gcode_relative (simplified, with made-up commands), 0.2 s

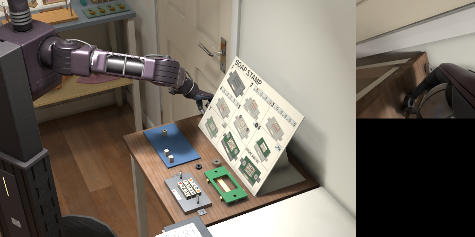R 468 -455 12, -19 -46 -87, 92 -39 0, 7, tips 12 26 105, 13 54 105, 5 37 58, -9 34 52, -17 33 47. Base. Camera -953 -1270 1140, 68 46 -57, 55 -84 -3

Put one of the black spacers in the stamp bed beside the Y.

G91 G1 X-5.2 Y10.0 Z11.9 A0.0 B0.0 C0.0 S0.0
M100 (thumb) -0.6 -2.4 0.7
M100 (index) 0.0 1.6 0.9
M100 (middle) 0.0 -0.1 -1.5
M100 (ring) 0.0 -0.1 -1.1
M100 (little) -0.8 0.0 -1.1
